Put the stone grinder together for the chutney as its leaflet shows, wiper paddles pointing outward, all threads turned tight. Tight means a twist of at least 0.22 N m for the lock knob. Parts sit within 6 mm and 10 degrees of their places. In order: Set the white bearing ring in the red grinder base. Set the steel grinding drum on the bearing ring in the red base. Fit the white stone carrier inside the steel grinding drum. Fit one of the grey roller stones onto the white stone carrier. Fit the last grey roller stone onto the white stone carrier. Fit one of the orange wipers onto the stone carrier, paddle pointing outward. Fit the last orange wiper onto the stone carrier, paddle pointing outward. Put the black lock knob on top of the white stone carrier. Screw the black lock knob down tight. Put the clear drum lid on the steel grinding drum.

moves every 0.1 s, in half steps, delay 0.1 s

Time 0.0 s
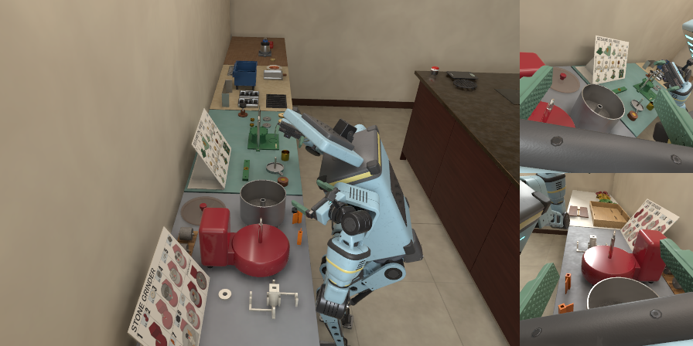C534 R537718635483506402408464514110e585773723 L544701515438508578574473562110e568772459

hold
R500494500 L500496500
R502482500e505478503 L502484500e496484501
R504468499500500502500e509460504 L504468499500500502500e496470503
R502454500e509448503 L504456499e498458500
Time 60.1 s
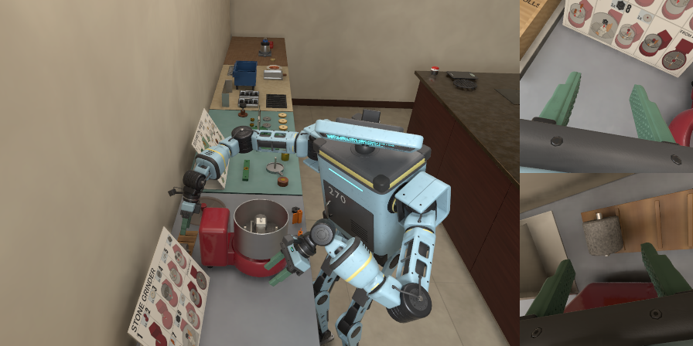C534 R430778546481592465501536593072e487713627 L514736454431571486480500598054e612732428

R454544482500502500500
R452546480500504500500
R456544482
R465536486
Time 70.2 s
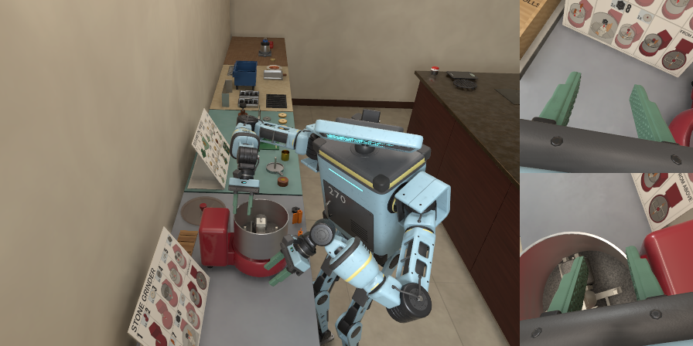C534 R489738527492577437401500512042e491703638 L514736454431571486480500598054e612732428

R479494498486504503500
R494498499494502501500
R500500500
hold
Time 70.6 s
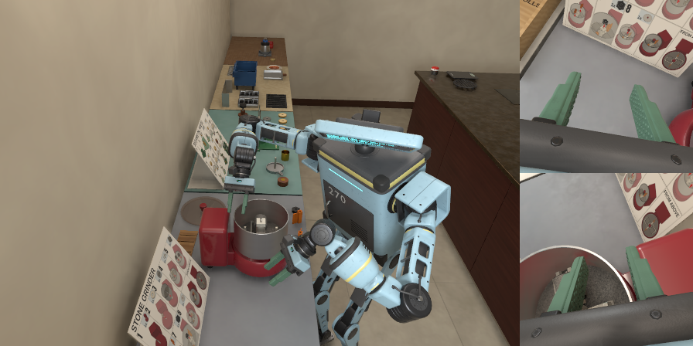C534 R485736527490570430401500514042e493706643 L514736454431571486480500598054e612732428

hold
B499502497
B498506492
B496511484
B493516477
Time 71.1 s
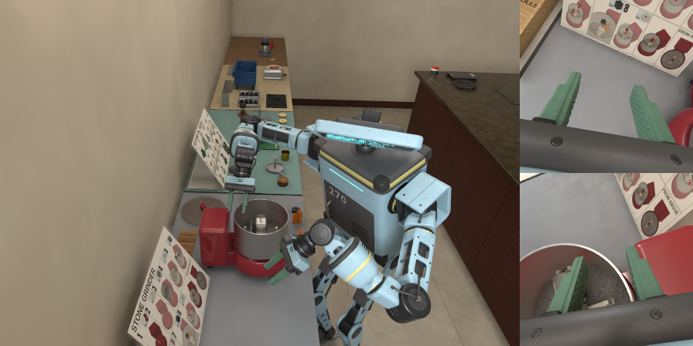C534 R485737528489570430401500516042e495706644 L513736454430571487482500598054e612732427

B491520471
B490524466
B490527460
B489530455
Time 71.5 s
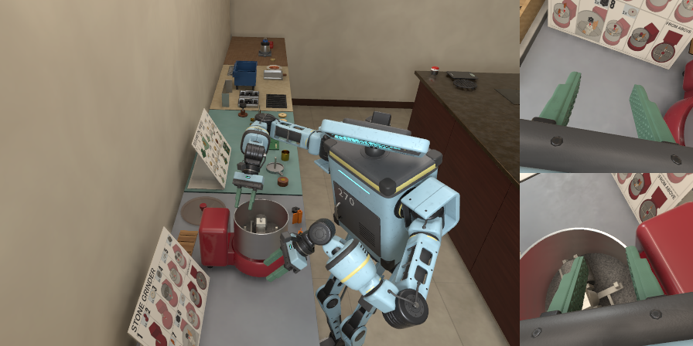C534 R492736535482570431403500525042e510706648 L512736459429571493491500600054e608732423

B487533452
B486535450
B486537448
B486537446
